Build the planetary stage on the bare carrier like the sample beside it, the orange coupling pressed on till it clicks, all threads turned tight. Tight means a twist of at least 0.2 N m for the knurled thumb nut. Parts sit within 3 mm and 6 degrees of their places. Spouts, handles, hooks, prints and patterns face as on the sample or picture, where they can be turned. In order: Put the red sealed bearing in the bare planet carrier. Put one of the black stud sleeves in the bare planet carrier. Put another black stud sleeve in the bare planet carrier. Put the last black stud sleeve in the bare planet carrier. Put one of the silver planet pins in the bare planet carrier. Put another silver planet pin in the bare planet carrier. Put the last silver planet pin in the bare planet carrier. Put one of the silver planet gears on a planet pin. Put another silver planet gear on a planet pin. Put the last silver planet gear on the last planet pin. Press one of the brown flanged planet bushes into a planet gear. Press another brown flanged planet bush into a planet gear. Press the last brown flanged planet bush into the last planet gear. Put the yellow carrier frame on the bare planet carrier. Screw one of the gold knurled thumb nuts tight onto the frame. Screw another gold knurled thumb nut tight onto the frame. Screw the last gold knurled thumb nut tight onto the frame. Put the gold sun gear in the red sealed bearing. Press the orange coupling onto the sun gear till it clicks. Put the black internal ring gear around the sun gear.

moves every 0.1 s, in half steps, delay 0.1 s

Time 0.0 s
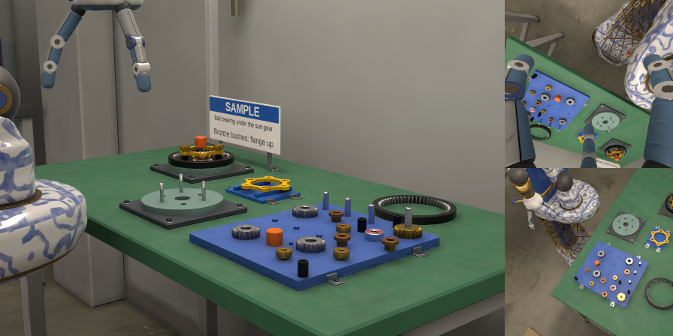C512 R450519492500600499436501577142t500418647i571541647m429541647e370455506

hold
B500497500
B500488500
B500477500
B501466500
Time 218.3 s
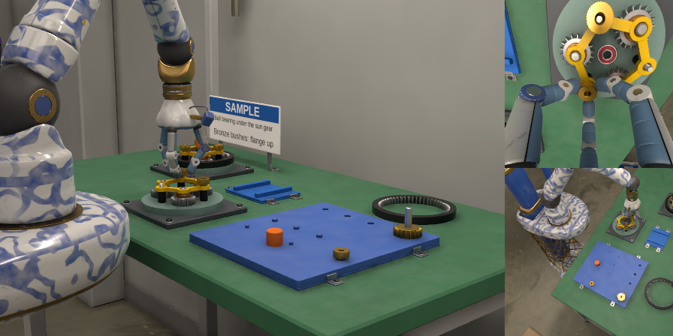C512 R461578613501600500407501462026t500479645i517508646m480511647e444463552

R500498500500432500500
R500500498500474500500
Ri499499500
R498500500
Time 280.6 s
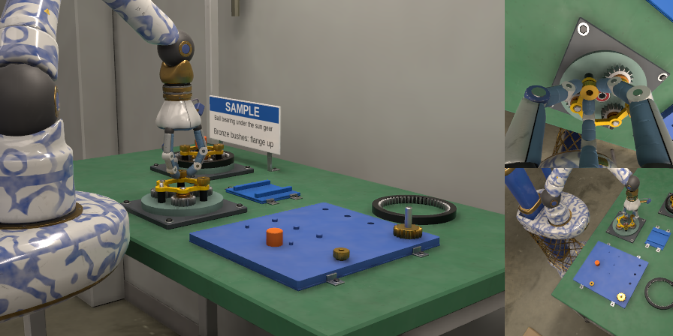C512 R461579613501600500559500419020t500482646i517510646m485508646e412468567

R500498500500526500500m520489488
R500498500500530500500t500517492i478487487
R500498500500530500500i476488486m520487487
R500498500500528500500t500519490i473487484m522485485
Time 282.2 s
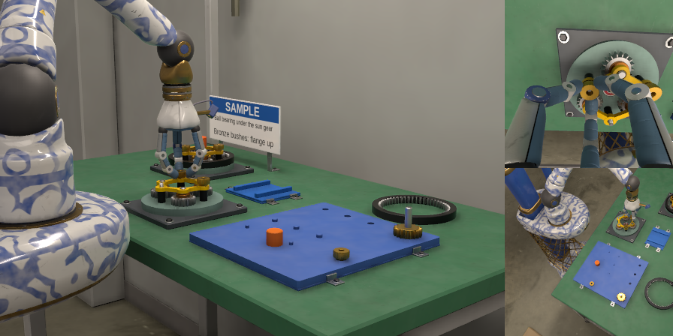C512 R460579613501600500518500402019t500483646i518505646m488511646e408470569

R500498500500508500500t501522488i466495480m520475481
R500498500500508500500
R500498498500508500500
R500498498500508500500t501522488i465496480m519474481
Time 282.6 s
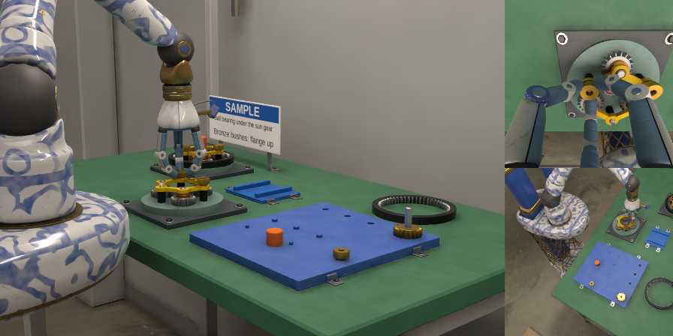C512 R460579613501600500513500401019t500483646i518505646m488511646e408470569

R500498498500508500500
R500500500500500500500
Rt501522488i465496480m519473481
Rt501522488i465496480
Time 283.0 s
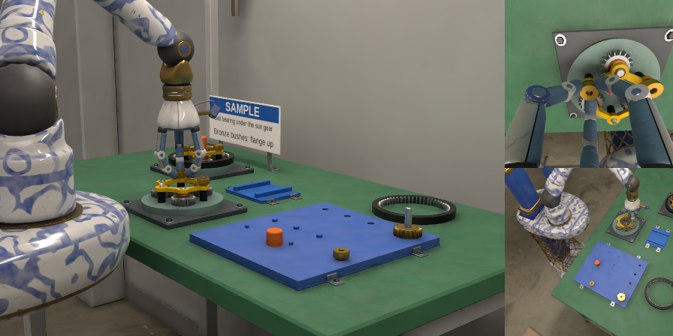C512 R461579613501600500512500401019t500483646i517506646m487510646e408471570

Rt501522487m520473480
Rt501522488i466496480
Rt501519490i470496484m521479483
R500498498t500508497i488497495m509491495
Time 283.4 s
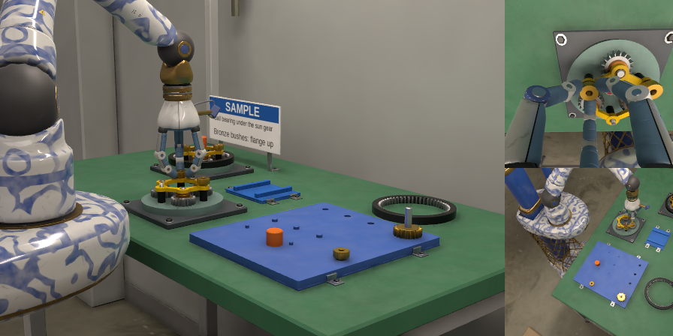C512 R461579613501600500512500401019t500482646i517508646m486510646e408471570

R500496500t500500499i504494501m499500501
R500492500t500500499i506494500m498500500
R500488500t500500499i505496500m498501500
R504472497t500499499i503498499m498501499
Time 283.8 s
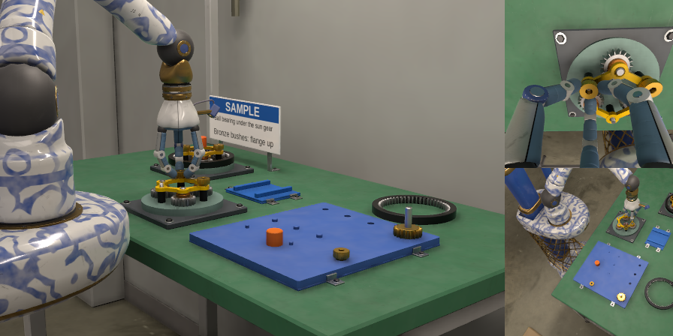C512 R460578613501600500512500401023t500480647i516512647m486511647e408470569

R509452489t500496500i504500500m495502500
R527450463500492500500t500494500i505503500m493503500
R546460435500482500500m493502500
R563472417500476500500t500497500m496501500
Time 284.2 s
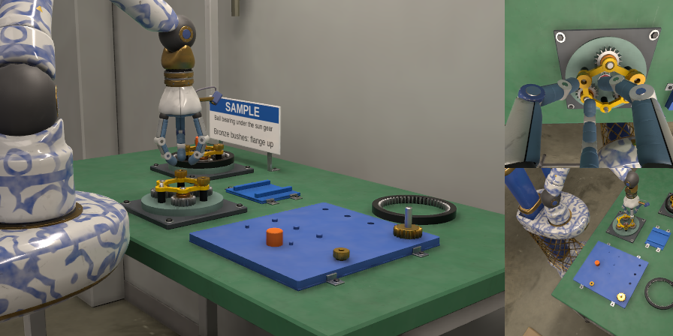C512 R464569608501600501515500401033t500475646i522511647m480513646e410464562

R566482411498474500500
R566490410498476500500i500501500
R566494410498476500500
R568496410498476500500
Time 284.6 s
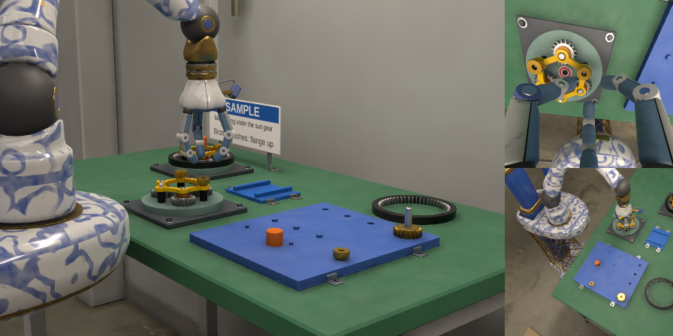C512 R476566592501600501530500405037t500473646i523513647m477513646e417459556

R566498411498476500500
R566502412498476500500
R568504412500474500500
R568506412500474500500e546502486
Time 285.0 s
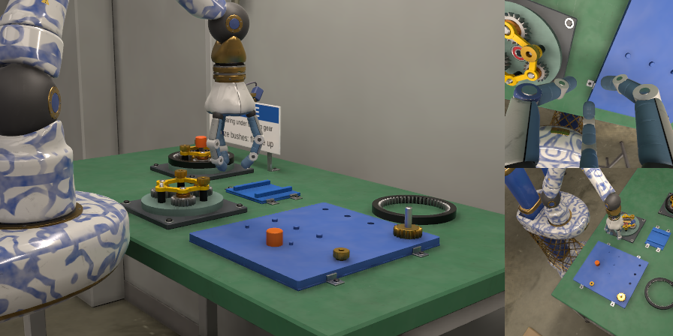C512 R490566573501600500547500411037t500473646i523513647m477513646e426457550

R566506412498476498500
R566508411498476498500
R566510412498476500500
R566512410500476500500
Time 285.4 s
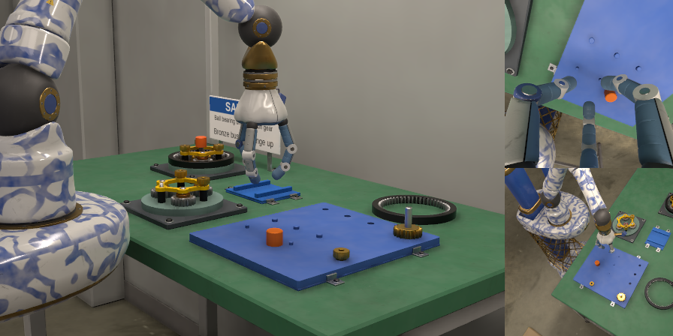C512 R505567552501600500563500423037t500473646i523513647m477513646e440458546

R566516411500476498500
R566518412498474498500
R565522413498474498500
R565528415498476500500
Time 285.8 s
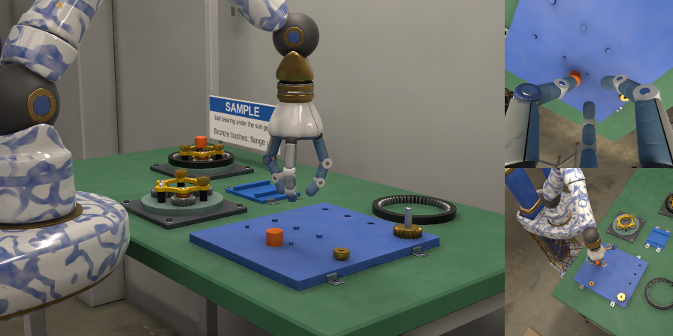C512 R517570536501600500575500433037t500473646i523513647m477513646e450461542

R563534417500476500500
R549540434500476498500
R532544454500476498500
R515530478498484498500
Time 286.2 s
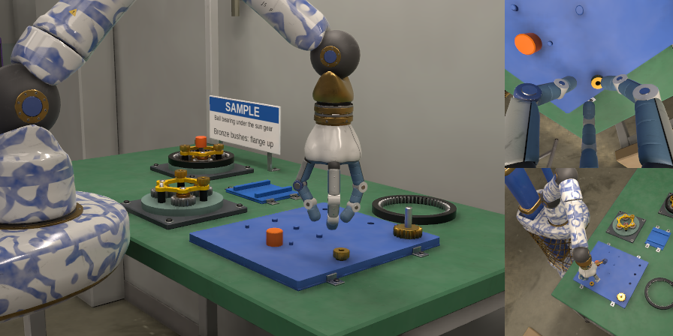C512 R530577519500600500585500448037t500473646i523513647m477513646e465468536

R507512493
R500500500500498498500
hold
R500500500
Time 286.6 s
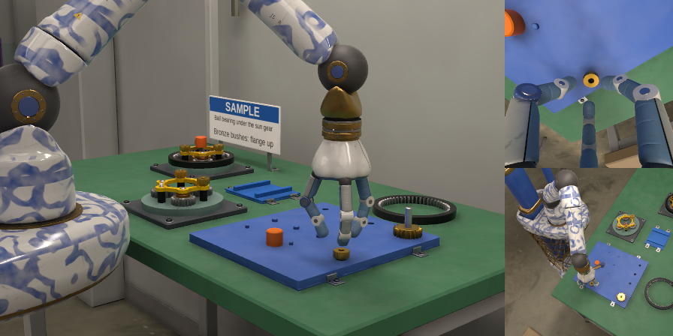C512 R532581517501600500589499454037t500473646i523513647m477513646e468471535

hold
R502514502
R506532503
R506538503
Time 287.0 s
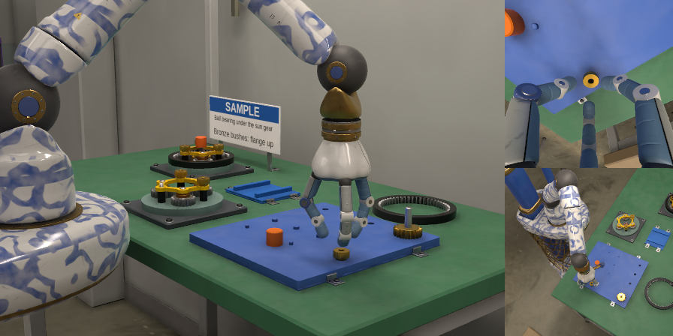C512 R532582517501600500589499454037t500473646i523513647m477513646e469471534

R502530500
R498518500
hold
hold
